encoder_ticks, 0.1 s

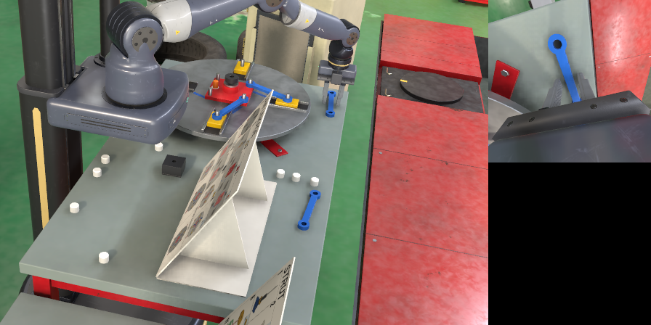R joints -42 85 29 0 67 -52, 551 438 17, 0 0 -100, 100 6 0, 32. Torso joints 584. Base. Camera 546 -1459 1011, -11 82 -56, 98 19 9
1575,3012,2375,2053,2805,1458,32,584,0,0,2048

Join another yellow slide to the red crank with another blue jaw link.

1575,3014,2377,2053,2799,1458,33,585,0,0,2048
